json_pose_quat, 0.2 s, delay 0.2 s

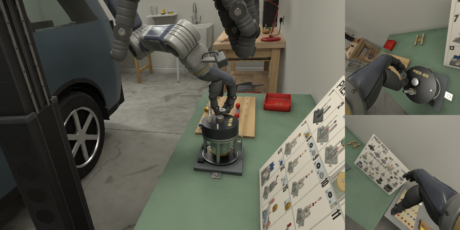R 369 -394 1247, 0 0 -100, 100 0 0, 96, tips 15 -12 123, 21 106 124, 4 106 125, -13 107 122, -28 104 102. L 450 21 994, 0 0 -100, -78 -63 0, 17, tips 16 -30 124, 24 -60 125, 7 -63 125, -10 -41 62, -21 -40 56. Base. Camera 387 -644 1288, -11 90 -42, 99 8 -8
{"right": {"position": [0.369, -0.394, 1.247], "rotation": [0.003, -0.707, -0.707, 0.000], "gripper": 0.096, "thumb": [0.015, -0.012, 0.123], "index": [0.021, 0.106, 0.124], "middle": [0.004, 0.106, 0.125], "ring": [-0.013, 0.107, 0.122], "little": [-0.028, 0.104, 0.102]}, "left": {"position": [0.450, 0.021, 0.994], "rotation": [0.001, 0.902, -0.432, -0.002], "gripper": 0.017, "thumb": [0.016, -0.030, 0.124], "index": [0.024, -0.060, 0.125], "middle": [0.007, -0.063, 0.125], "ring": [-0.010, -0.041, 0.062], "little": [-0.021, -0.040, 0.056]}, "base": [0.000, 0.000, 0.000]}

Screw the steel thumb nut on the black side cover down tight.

{"right": {"position": [0.368, -0.393, 1.248], "rotation": [0.002, -0.707, -0.707, 0.000]}, "left": {"position": [0.448, 0.022, 0.994], "rotation": [0.002, 0.643, -0.766, 0.000], "gripper": 0.002, "thumb": [0.016, -0.044, 0.120], "index": [0.023, -0.054, 0.123], "middle": [0.005, -0.056, 0.123], "ring": [-0.010, -0.042, 0.057], "little": [-0.021, -0.040, 0.053]}}
